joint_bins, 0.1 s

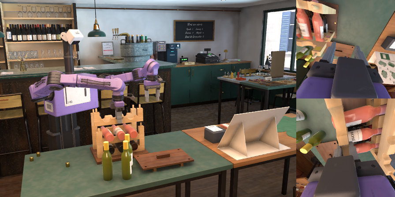R joints 114 6 67 72 90 96 -35, 537 21 1030, 0 -1 -100, -90 44 0, 24. L joints 105 42 93 75 -33 -133 -121, 581 262 1122, 0 0 -100, 41 91 0, 61. Torso joints 761. Base. Camera 1741 -942 1507, -69 69 -22, 71 70 -2

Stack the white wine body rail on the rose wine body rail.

128 128 128 128 128 128 128 0 128 128 128 128 128 128 128 164 128 128 128 128
